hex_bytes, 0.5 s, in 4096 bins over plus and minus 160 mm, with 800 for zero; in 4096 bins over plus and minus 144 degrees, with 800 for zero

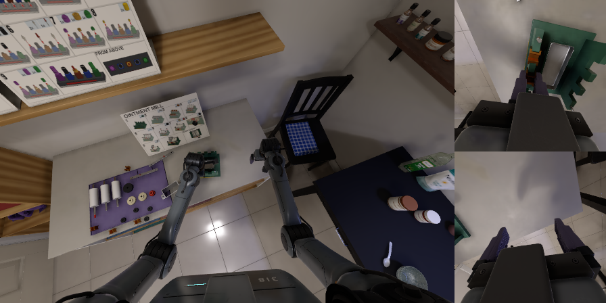R 189 823 265, 0 100 0, 100 0 6, 94. L -142 843 202, 0 100 0, -7 0 100, 18. Base. Camera 940, 0 93 36, 100 0 0

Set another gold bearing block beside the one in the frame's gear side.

8008008008008008000007FF7FF894800800800AB5800800800
